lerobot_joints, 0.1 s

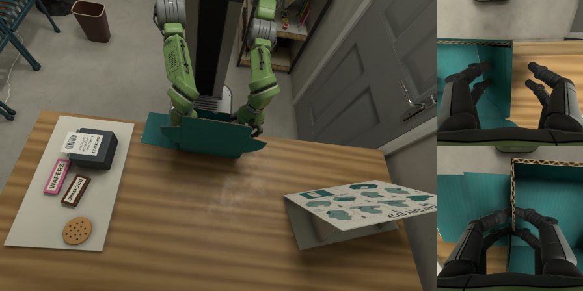R joints -14 18 55 17 40 -117 -38, 573 -65 847, -8 0 -100, -2 100 0, 0, tips 19 -3 144, 18 12 144, -18 6 139, -18 -8 139. L joints -3 7 52 47 52 -136 -39, 565 165 883, -1 -1 -100, 6 100 -1, 61, tips 18 38 147, 18 -39 146, -18 -42 148, -18 38 146. Torso joints 720. Base. Camera 1019 -13 1637, -44 10 -89, -5 99 13
{"right_j1.pos": -14.4, "right_j2.pos": 17.9, "right_j3.pos": 55.4, "right_j4.pos": 17.3, "right_j5.pos": 40.4, "right_j6.pos": -116.9, "right_j7.pos": -37.5, "right_grip.pos": 0, "right_thumb_x.pos": 18.6, "right_thumb_y.pos": -2.5, "right_thumb_z.pos": 144.2, "right_index_x.pos": 18.4, "right_index_y.pos": 11.5, "right_index_z.pos": 144.3, "right_middle_x.pos": -18.4, "right_middle_y.pos": 6.2, "right_middle_z.pos": 138.8, "right_ring_x.pos": -18.4, "right_ring_y.pos": -7.6, "right_ring_z.pos": 139.2, "left_j1.pos": -3.5, "left_j2.pos": 6.9, "left_j3.pos": 52.1, "left_j4.pos": 47.4, "left_j5.pos": 51.8, "left_j6.pos": -135.9, "left_j7.pos": -38.6, "left_grip.pos": 49, "left_thumb_x.pos": 18.3, "left_thumb_y.pos": 38.1, "left_thumb_z.pos": 146.6, "left_index_x.pos": 18.4, "left_index_y.pos": -39.4, "left_index_z.pos": 146.2, "left_middle_x.pos": -18.4, "left_middle_y.pos": -42.5, "left_middle_z.pos": 147.5, "left_ring_x.pos": -18.4, "left_ring_y.pos": 37.5, "left_ring_z.pos": 146.5, "t1.pos": 719.6, "forward.pos": 0.0, "left.pos": 0.0, "turn_left.pos": 0.0}

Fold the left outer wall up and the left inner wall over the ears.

{"right_j1.pos": -14.5, "right_j2.pos": 18.0, "right_j3.pos": 55.2, "right_j4.pos": 17.2, "right_j5.pos": 40.4, "right_j6.pos": -116.8, "right_j7.pos": -37.6, "right_grip.pos": 0, "right_thumb_x.pos": 18.3, "right_thumb_y.pos": 6.6, "right_thumb_z.pos": 139.4, "right_index_x.pos": 18.4, "right_index_y.pos": -0.6, "right_index_z.pos": 139.5, "right_middle_x.pos": -18.4, "right_middle_y.pos": -6.3, "right_middle_z.pos": 132.2, "right_ring_x.pos": -18.4, "right_ring_y.pos": 4.6, "right_ring_z.pos": 133.1, "left_j1.pos": -4.0, "left_j2.pos": 6.6, "left_j3.pos": 48.9, "left_j4.pos": 49.2, "left_j5.pos": 48.1, "left_j6.pos": -131.7, "left_j7.pos": -41.3, "left_grip.pos": 47, "left_thumb_x.pos": 18.2, "left_thumb_y.pos": 38.4, "left_thumb_z.pos": 146.6, "left_index_x.pos": 18.4, "left_index_y.pos": -37.8, "left_index_z.pos": 146.7, "left_middle_x.pos": -18.4, "left_middle_y.pos": -38.5, "left_middle_z.pos": 146.7, "left_ring_x.pos": -18.4, "left_ring_y.pos": 37.8, "left_ring_z.pos": 146.5, "t1.pos": 719.5, "forward.pos": 0.1, "left.pos": 0.0, "turn_left.pos": 0.0}
